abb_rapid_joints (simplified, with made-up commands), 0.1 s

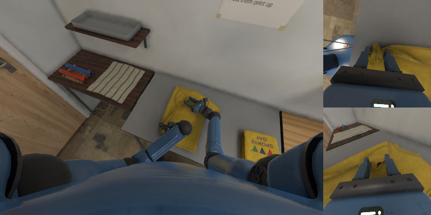R joints 19 7 69 82 -57 82, 602 -195 51, 74 63 -24, 65 -76 0, 44. L joints -54 8 90 -28 -113 -66, 362 -9 41, 19 48 -86, 93 -37 0, 43. Torso joints 672. Base. Head 0 60. Camera 97 0 821, 50 0 -87, 0 -100 0
T_ROB_R: MoveAbsJ [18.6,6.8,68.9,82.4,-57.2,81.8], v10, fine, tool0;
T_ROB_R: g_MoveTo 43.5;
T_ROB_L: MoveAbsJ [-54.1,8.3,90.2,-28.5,-113.5,-65.7], v10, fine, tool0;
T_ROB_L: g_MoveTo 43.3;
Set_torso [671.7];
Set_base [0.0,0.0,0.0];
Set_head [0.0,60.0];

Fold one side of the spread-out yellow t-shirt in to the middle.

T_ROB_R: MoveAbsJ [20.1,5.0,73.9,76.9,-58.9,86.8], v300, fine, tool0;
T_ROB_R: g_MoveTo 46.5;
T_ROB_L: MoveAbsJ [-53.3,8.3,92.0,-25.6,-113.5,-66.1], v150, fine, tool0;
T_ROB_L: g_MoveTo 47.3;
